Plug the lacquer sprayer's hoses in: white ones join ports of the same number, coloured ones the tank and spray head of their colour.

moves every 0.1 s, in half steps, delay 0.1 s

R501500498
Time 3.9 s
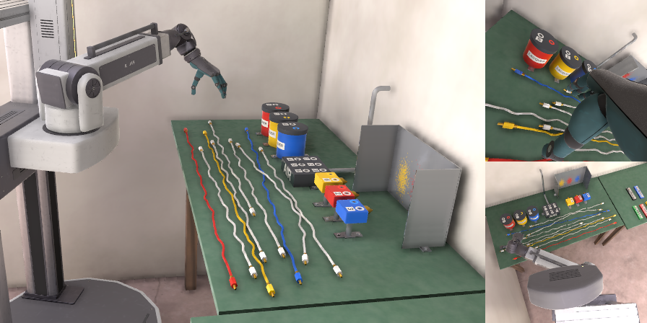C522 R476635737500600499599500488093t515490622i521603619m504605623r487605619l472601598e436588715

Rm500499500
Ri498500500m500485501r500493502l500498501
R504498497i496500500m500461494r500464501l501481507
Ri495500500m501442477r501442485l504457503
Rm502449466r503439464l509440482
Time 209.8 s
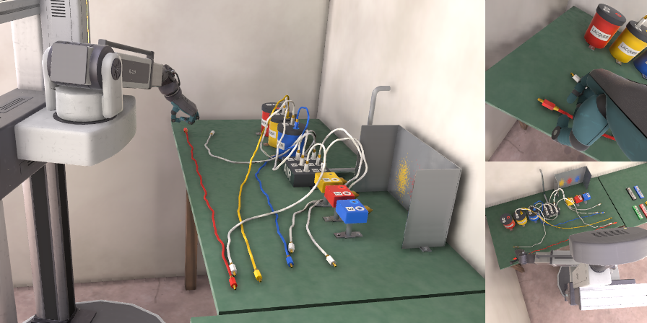C522 R452670748481596522597514520008t518529604i518567605m507536587r492532578l482532570e430612704

hold
hold
R506516514
R510534530
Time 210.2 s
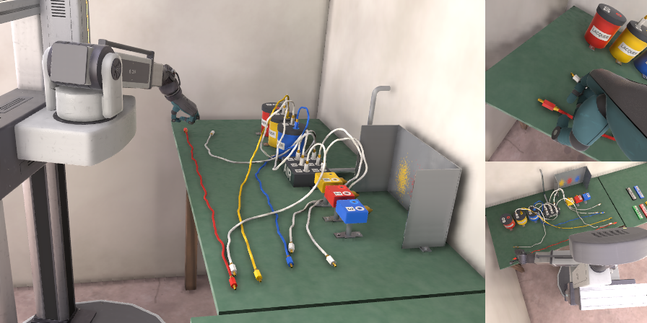C522 R452671749481596522597514520008t518529604i518567605m507536587r492532578l482532570e430613705

R510544530503502499500
R507544517
R504534506
R502522501
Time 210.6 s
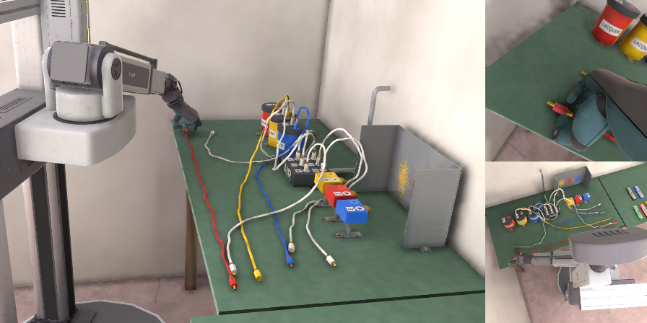C522 R453680754482596523597514520008t518529604i518567605m507536587r492532578l482532570e431621710

R501512498
Ri500500501
Ri499501502
hold
Rt500502500i499500502
Rt500505500i500497501
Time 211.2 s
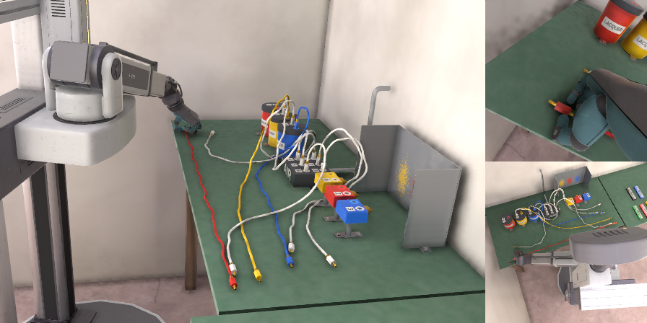C522 R454681754482596524597513520007t518529604i518566604m507536587r492532578l482532570e431622710

hold
Rt500504500i500496501
Ri500496500
Rt500502499i501496500
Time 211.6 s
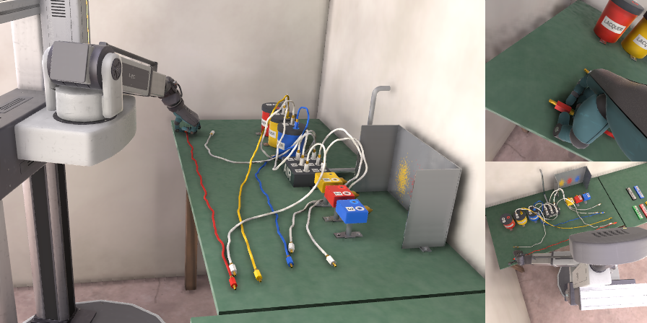C522 R454682754482596524597513520000t518534605i519560604m507536587r492532578l482532570e431623710

Rt500498499i500500501
Rt500502498i500498499m500500498r500499498l501500499
Rt501506497i501495498m500498496r500499496l501499496
Rt501507497i501494497m500498496l502499496
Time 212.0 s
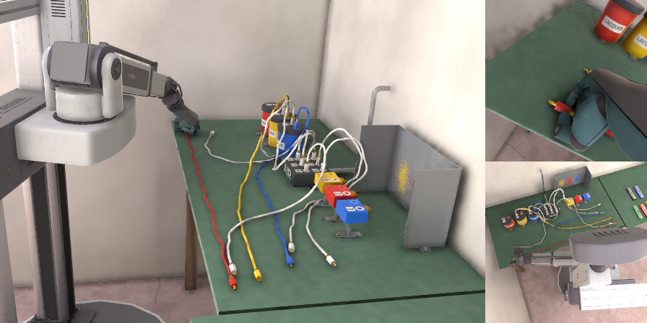C522 R453682754482596523597513520000t518534603i519559603m507535585r492531577l482532569e431623710

Rt500507497i501492497m500498496r500499496l502499496
R501492498t500508497m500498496r500499496l502500496
R501482498t500507497i501493497m500499496r500499496l501499496
R501476498t501506497i501495498m500499496r500499496l501499496
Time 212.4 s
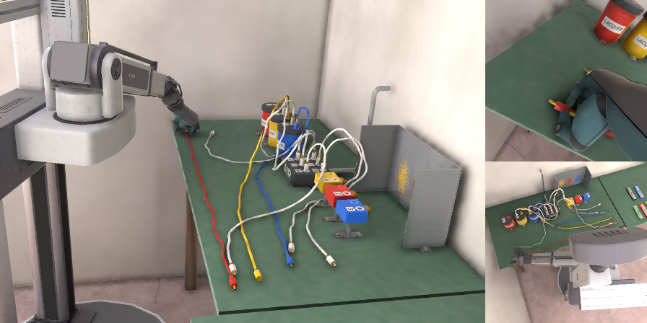C522 R453680754482596524597513520000t518535604i519557603m507533580r492530572l484531563e431621710

R502472496t500503497i500499499m500499496r500499496l500499496
R504468497m500499496r500499496l500500498
R503466499t500502498m500500497r500499496l500501499
R501478498m500500498r500500497
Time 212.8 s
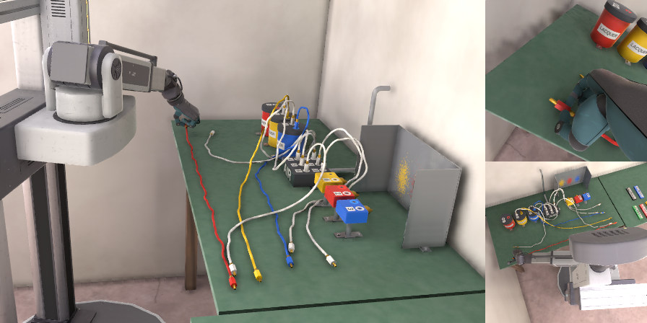C522 R454674754482596524597513520000t518536604i519558603m507532575r492529568l483530559e431616710

Rm500501498
hold
hold
R502460501488502489500t500504497i501495497r500501498
R507424504476504477500t500505497i501493497m500500499r500500497
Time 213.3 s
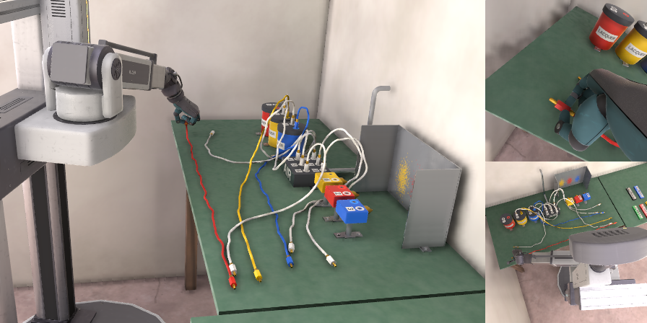C522 R454670754485597520598511519000t518536604i519558603m507533573r492529567l483531559e430612711

R521416506469508469500t500507496i501492496m500499498l501500499
R536422509462516465500t501509494i502491495r499500497
R546432512458522463500t501511493i502490494m500500498
R548440511459524461500t501512492i503489493
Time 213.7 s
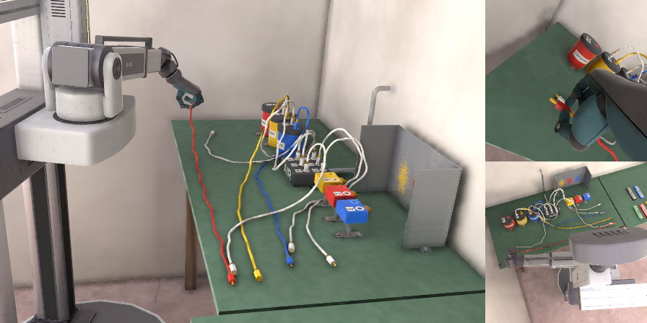C522 R462652756513599490599488507000t518536604i519557603m507533571r492529565l483531557e426602727

R551446510461524462500t501514491i503488492r500500498
R553448511461526462500t501515490i503487492
R560452510462526461500t501517489i503486491
R571452511460522460500
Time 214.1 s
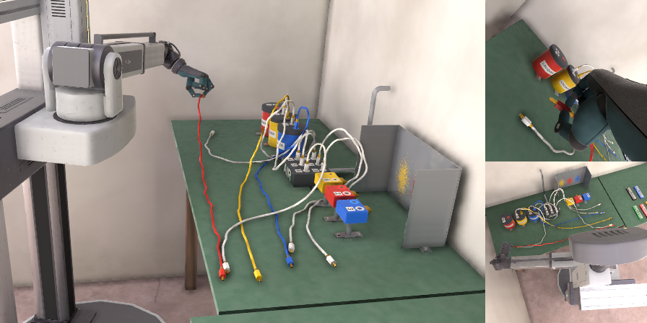C522 R473643757532587463593464497000t518536605i519557603m507533570r492529565l483531557e427603747

R587456510459512461500
R598460509457502465500
R599468507457484474500
R597476504458466486500
